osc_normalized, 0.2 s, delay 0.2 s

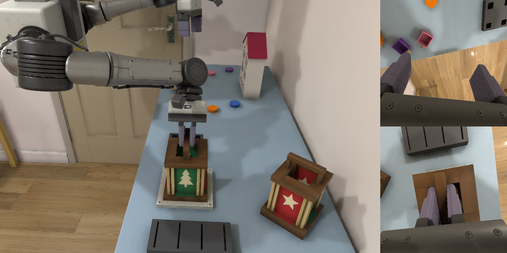R 542 -462 171, 1 -55 -83, -100 0 -1, 14. L 529 -1 323, 6 -13 -99, -36 -93 10, 94. Base. Camera 571 -1062 617, -3 83 -55, 100 5 1

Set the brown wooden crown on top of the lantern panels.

[0.000, 0.000, 0.000, -0.004, 0.001, 0.000, 1.00, 0.000, 0.000, 0.000, 0.000, 0.000, 0.000, -1.00, 0.000, 0.000, 0.000]
